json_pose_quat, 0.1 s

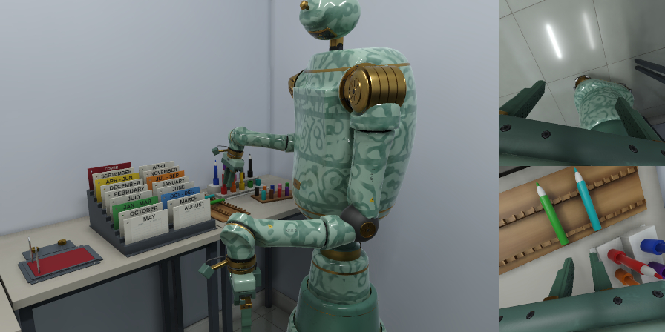R 292 -514 888, 24 -12 -96, 34 -92 20, 26. L 355 247 775, 0 0 -100, 0 -100 0, 110. Base. Camera 474 1031 1321, -17 -96 -23, -98 18 -1
{"right": {"position": [0.292, -0.514, 0.888], "rotation": [0.084, 0.973, 0.184, 0.107], "gripper": 0.026}, "left": {"position": [0.355, 0.247, 0.775], "rotation": [0.000, -1.000, 0.000, 0.000], "gripper": 0.110}, "base": [0.000, 0.000, 0.000]}

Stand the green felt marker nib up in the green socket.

{"right": {"position": [0.319, -0.490, 0.878], "rotation": [0.094, 0.974, 0.205, 0.029]}}
